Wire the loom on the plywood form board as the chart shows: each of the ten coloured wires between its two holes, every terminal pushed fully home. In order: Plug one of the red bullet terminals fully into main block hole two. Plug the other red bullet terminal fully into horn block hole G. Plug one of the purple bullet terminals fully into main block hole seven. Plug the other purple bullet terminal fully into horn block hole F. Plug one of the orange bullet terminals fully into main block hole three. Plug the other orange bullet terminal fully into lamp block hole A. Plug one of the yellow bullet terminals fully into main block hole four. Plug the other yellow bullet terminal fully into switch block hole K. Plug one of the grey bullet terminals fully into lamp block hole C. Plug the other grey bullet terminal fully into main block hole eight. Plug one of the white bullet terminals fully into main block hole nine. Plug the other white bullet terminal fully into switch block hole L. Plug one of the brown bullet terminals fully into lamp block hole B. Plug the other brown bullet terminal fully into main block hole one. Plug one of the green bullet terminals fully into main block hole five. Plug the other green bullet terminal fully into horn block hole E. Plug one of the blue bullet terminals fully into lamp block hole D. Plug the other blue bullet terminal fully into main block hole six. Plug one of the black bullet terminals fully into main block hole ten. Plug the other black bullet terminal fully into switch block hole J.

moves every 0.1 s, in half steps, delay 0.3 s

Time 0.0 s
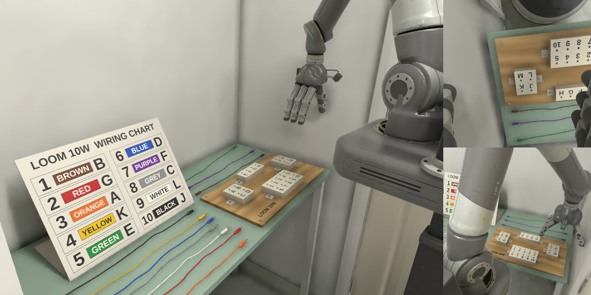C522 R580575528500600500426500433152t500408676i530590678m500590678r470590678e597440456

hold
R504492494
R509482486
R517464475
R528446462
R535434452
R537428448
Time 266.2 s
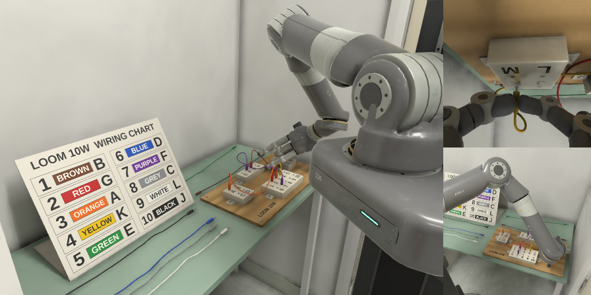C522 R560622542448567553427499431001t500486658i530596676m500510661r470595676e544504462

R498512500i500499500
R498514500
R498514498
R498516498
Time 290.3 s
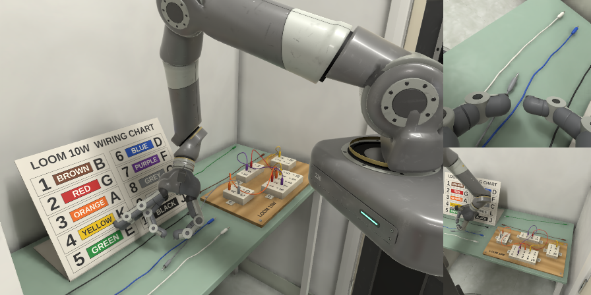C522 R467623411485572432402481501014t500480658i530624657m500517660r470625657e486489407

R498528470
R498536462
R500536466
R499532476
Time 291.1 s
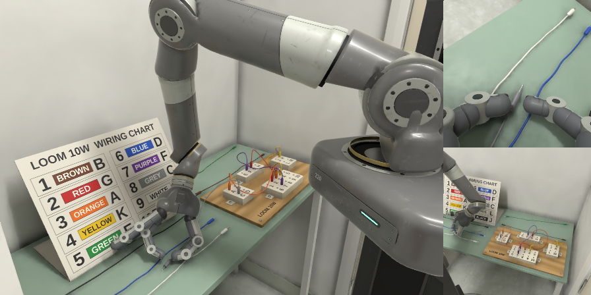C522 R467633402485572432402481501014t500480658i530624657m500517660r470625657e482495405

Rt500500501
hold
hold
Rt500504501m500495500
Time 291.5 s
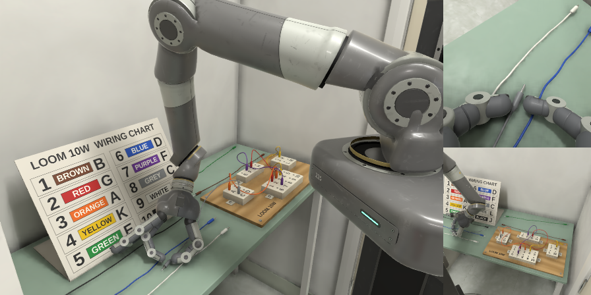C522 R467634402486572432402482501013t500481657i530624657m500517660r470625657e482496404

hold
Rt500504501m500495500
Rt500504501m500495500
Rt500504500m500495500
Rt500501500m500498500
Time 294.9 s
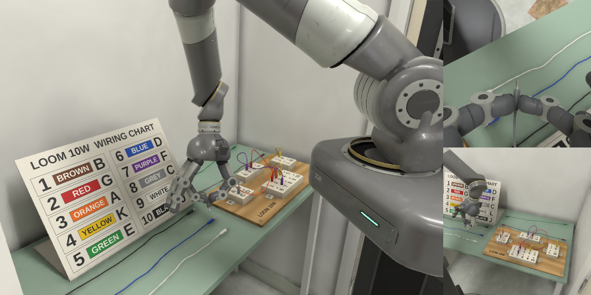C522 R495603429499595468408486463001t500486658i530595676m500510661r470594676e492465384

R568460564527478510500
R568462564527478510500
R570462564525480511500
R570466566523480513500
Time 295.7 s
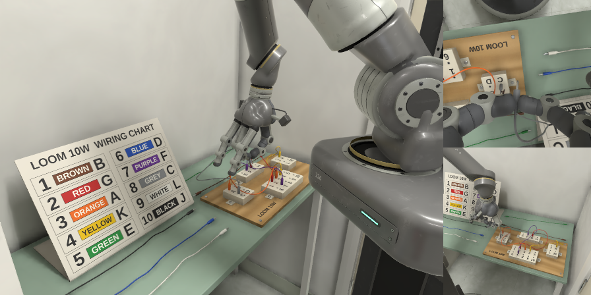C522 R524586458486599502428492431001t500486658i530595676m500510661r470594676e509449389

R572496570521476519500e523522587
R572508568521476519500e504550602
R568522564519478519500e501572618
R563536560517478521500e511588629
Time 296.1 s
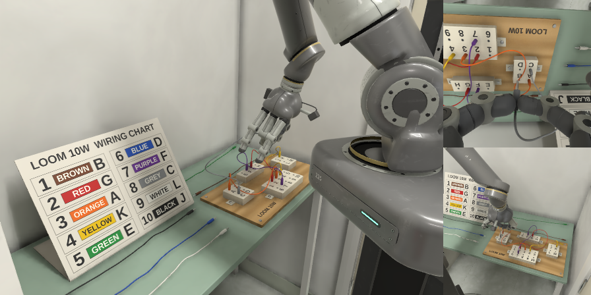C522 R540583473471595514442495419001t500486658i530595676m500510661r470594676e518448406

R553556549517478523500e523602630
R544570539517478523500e539606620
R531578526515478523500e564594606
R521582517513478525500e583582593
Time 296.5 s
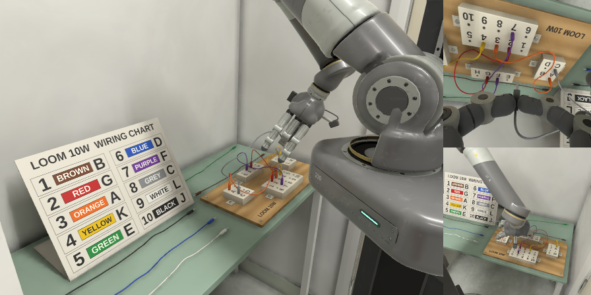C522 R553590486454587519457498410001t500486658i530595676m500510661r470594676e520467433

R512576509513476525500
R504564502513476525500
R500540500509484519500
R500516500504494508500
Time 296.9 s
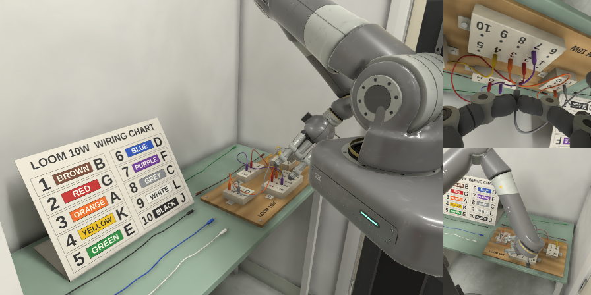C522 R558607491436575518474501403001t500486658i530595676m500510661r470594676e536486454

Rm500483489
Rt500507496i500499500m500488493r500499500
Rt500505497m500491495
hold
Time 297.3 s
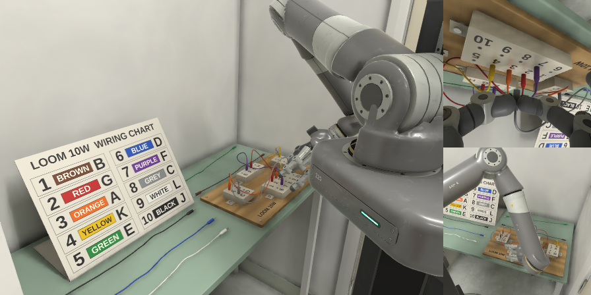C522 R558612491429569515481503402001t500486658i530595676m500511661r470594676e544492459

R500508498498500500500r500501500
R500520498
R500526498
R500526498498500500500
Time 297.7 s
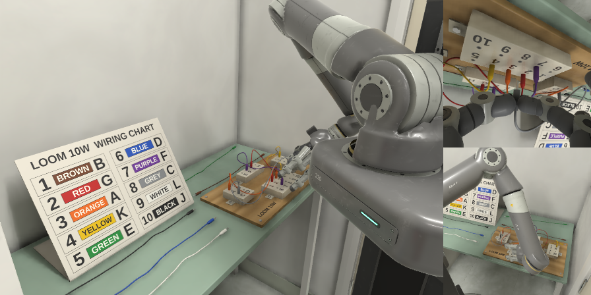C522 R558613491429569515481502402001t500486658i530594676m500510661r470593676e544493459

R500522500
R500516500
R500510500
R500506500
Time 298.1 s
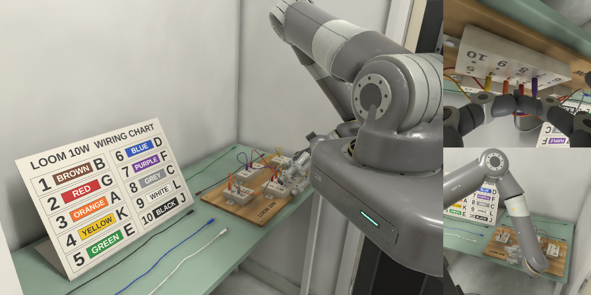C522 R558619491429569514481501402001t500486658i530594676m500510661r470594676e545497461

R500504500
R500504500
hold
hold
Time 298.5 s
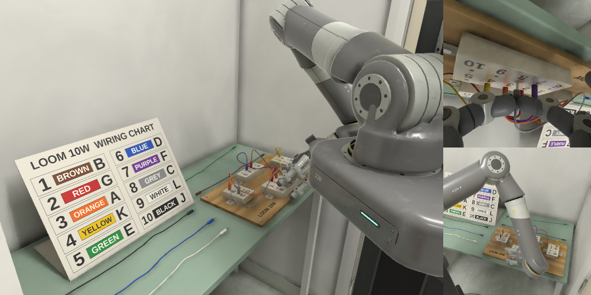C522 R558620491429569514481501402001t500486658i530594676m500510661r470594676e545498461

R500502500
R500504500t500508495i500503499m500487492r500503499
R500506500t500511493m500482489
R500506500t500514491i500502499m500478485r500501499
R500506500t500516489m500474482r500499500
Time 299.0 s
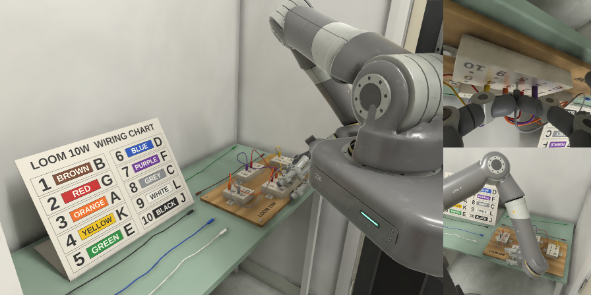C522 R558621491429569514481501402001t500486658i530594676m500510661r470595676e545499461

R500506500t500518487i500499500m500471478
R500506500t500520485m500468475r500499500
R498506500t500522483m500465471
R498508500t500523482m500464469
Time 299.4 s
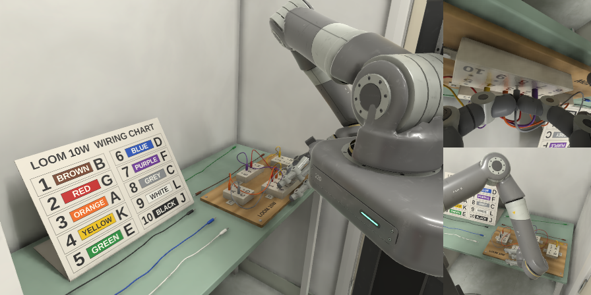C522 R558622491429569514481501402001t500486658i530596676m500511661r470596676e545500462

R498508500i500499501m500464470
R500510500r500500501
hold
R498510500
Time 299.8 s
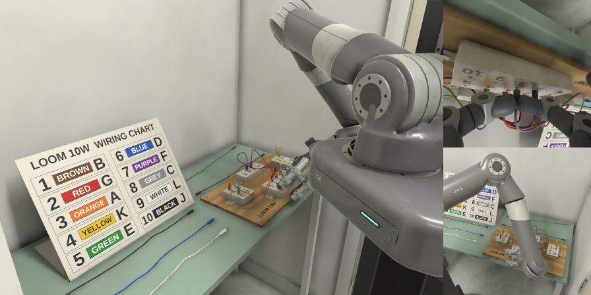C522 R558622491429569514481501402001t500486658i530595676m500511661r470595676e545500462

R498510500
R500510500
R500510500
hold
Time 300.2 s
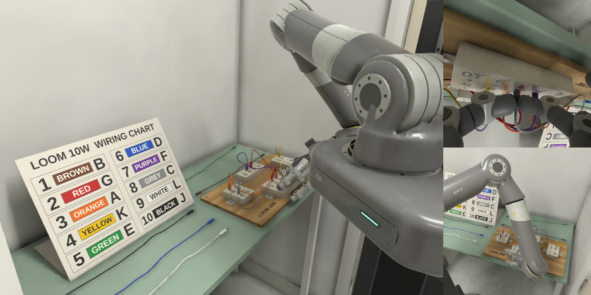C522 R558623491429569514481501402001t500486658i530594677m500511661r470595677e545501462

hold
R500506500t500512492m500479487
R500502500t500499500m500499500
R500500500t500498500m500501500
R502496502t500497500m500503500
R510472509500498498500t500496500m500505500
R519444515498494492500t500495500i500509496m500507500r500509496
R521426517495490484500i500517491m500505499r500517491e461452476
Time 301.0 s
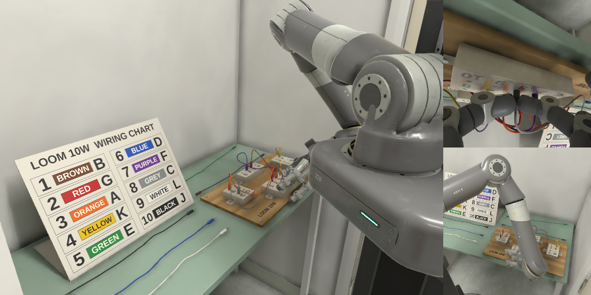C522 R558623491429569514481501402002t500486658i530594677m500511661r470595677e545501462

R519418515493486476500t500498500i500523486m500502499r500521487
R512414509494482472500i500519487r500516489
R502412500494482470500i500512491r500512491
R485418483496482470500i500508493r500508493
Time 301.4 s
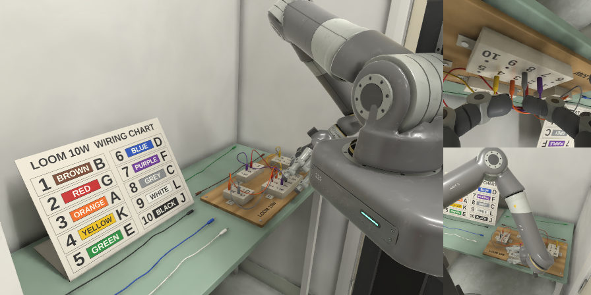C522 R562611494435575509487500401013t500481658i530606671m500518661r470607671e538491457

R466430466498482470500r500506495
R451452453498482470500i500504497r500505496e393480416
R443474445498482470500e389496407
R437492438498482470500e392508400
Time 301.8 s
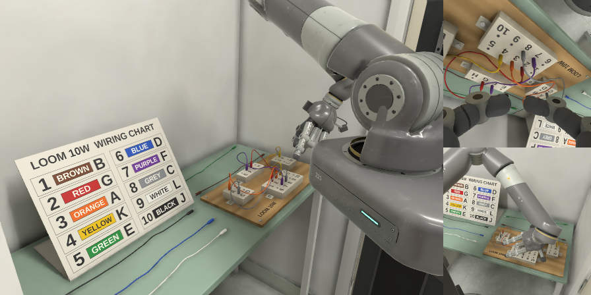C522 R561593492453588499500499400014t500481658i530622660m500517660r470620661e521480443

R436502436500482470500e394518390
R436510436502482470500e403528382
R435516438502482470500e413536377
R435522440502482470500e421544371
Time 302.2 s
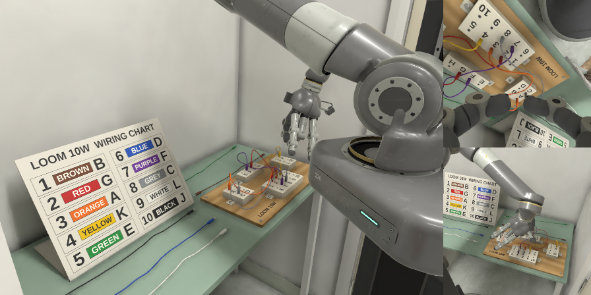C522 R549588479474596494512497401014t500481658i530625657m500517660r470624657e497481421

R437524440504482470500
R439528440504480470500
R439530440506480470500
R439534440506482470500
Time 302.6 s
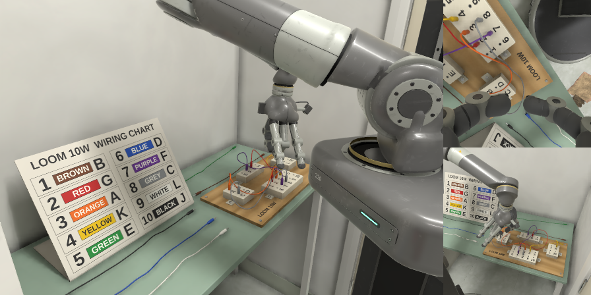C522 R536592466498600494525495403014t500481658i530625657m500517660r470624657e480489392

R439534440508482470500e486566361
R441536445508480472500e498566368
R441538445510480473500e511566376
R443542445510480473500e519566381
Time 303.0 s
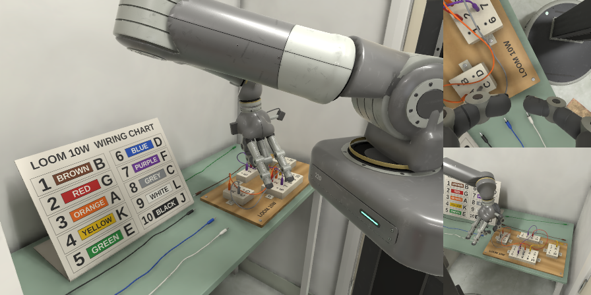C522 R523598453521598500537493407014t500481658i530625657m500517660r470624657e475502361

R443542445512480473500e528566389
R445546447511480475500e534568402
R445548449513480475500
R451546453513480475500
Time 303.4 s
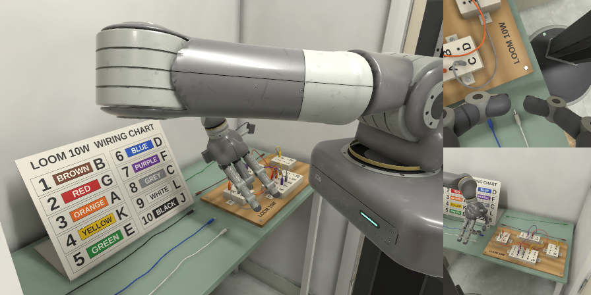C522 R511607441540591513549491413014t500481658i530625657m500517660r470624657e479517335

R458546458513482475500
R470542470511486481500
R479538481509488486500
R490524491
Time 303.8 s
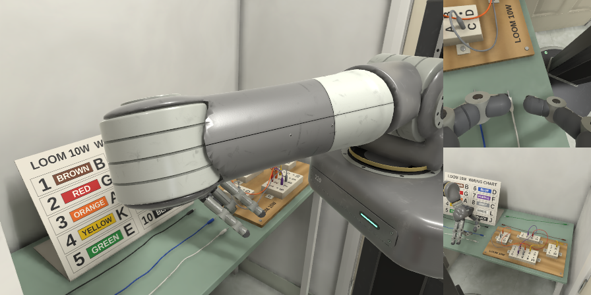C522 R500617430554579529559489420014t500481658i530625657m500517660r470624657e488532318

hold
hold
hold
R504508504
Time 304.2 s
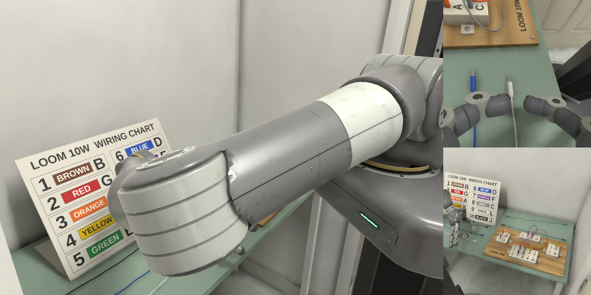C522 R496623427558572537564488424014t500481658i530625657m500517660r470624657e491538315

R510516509
R517528515500502500500
R521536519500504500500
R517536517
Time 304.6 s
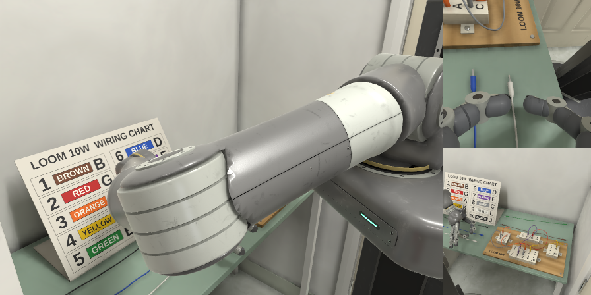C522 R497624427558572537564488424014t500481658i530625657m500517660r470624657e490539316

R513530511
R508522504
R502516500
R498510500
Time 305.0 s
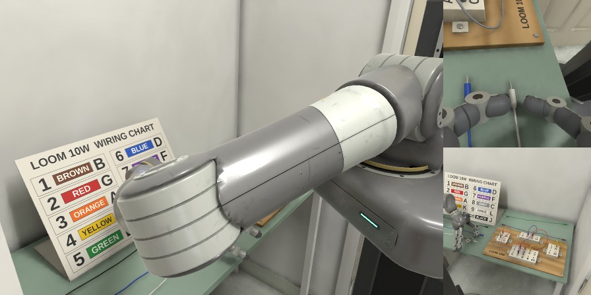C522 R501632431559572536562488423014t500481658i530625657m500517660r470624657e489544320

hold
hold
R500504498t500503501m500496500
Rt500504501m500495500
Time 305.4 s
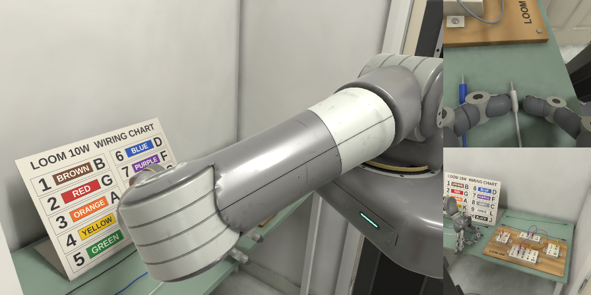C522 R501634431559572536562488423013t500481657i530625657m500517660r470624657e489545320

R500504498m500495500
Rt500504501m500495500
Rm500495500
Rt500503501m500495500
Rt500500499m500497498
